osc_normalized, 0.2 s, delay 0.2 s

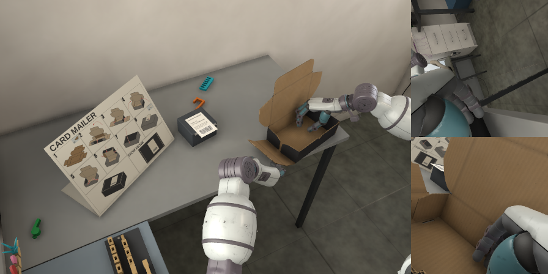R 833 -36 28, 10 28 -95, 78 58 25, 24, tips 22 36 153, 30 80 154, 6 80 154. L 704 253 77, 76 -40 -51, 60 73 32, 54, tips 22 -21 153, 30 -94 155, 6 -95 155. Base. Camera 91 745 1081, 61 -27 -75, -41 -91 0

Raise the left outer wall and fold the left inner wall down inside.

[0.000, 0.000, 0.000, 0.000, 0.000, 0.000, 0.42, -0.003, 0.006, 0.000, 0.000, 0.000, 0.000, 0.000, 0.000, 0.000, 0.045, -0.092, 0.048, -0.179, 0.240, 0.060, 0.11, 0.000, 0.000, 0.000, 0.000, 0.000, 0.000, 0.000, 0.000, 0.000, 0.000, 0.000, 0.000]
